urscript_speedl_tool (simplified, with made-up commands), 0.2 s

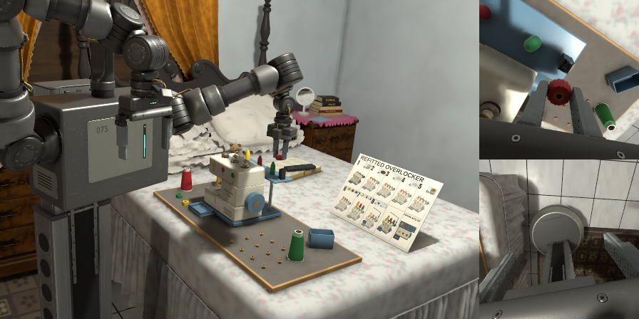R -189 307 996, 0 100 0, -63 0 -78, 110. L 195 538 1765, 1 100 0, 79 -1 -62, 29. Base. Camera 1529, 2 30 95, 100 -7 0

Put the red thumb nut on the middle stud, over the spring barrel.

right: speedl(in_tool([0.000, 0.000, 0.000, 0.00, 0.00, 0.00]), a=5)
right: rq_move(0)
left: speedl(in_tool([-0.045, -0.149, -0.041, -0.01, -0.02, -1.58]), a=5)
left: rq_move(255)
set_base([0.000, 0.000, 0.00])
